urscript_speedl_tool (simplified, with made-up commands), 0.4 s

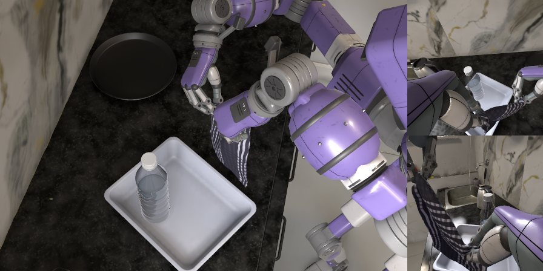R 43 1023 716, 40 78 -49, -73 -5 -69, 0, tips 15 39 125, 22 53 126, 4 48 126, -13 47 122. L 86 899 597, 21 92 32, 93 -29 21, 0, tips 15 -38 125, 22 -50 126, 4 -48 126, -12 -47 122. Camera 1259, 1 85 53, 100 -2 0

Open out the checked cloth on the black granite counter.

right: speedl(in_tool([-0.069, -0.101, -0.066, -0.01, -0.64, -0.07]), a=5)
right: rq_move(254)
right: set_thumb([0.000, 0.000, 0.000])
right: set_index([0.000, 0.000, 0.000])
right: set_middle([0.000, 0.000, 0.000])
right: set_ring([0.000, 0.000, 0.000])
left: speedl(in_tool([0.070, 0.002, 0.078, 0.46, -0.10, 0.82]), a=5)
left: rq_move(255)
left: set_thumb([0.000, 0.000, 0.000])
left: set_index([0.000, 0.000, 0.000])
left: set_middle([0.000, 0.000, 0.000])
left: set_ring([0.000, 0.000, 0.000])
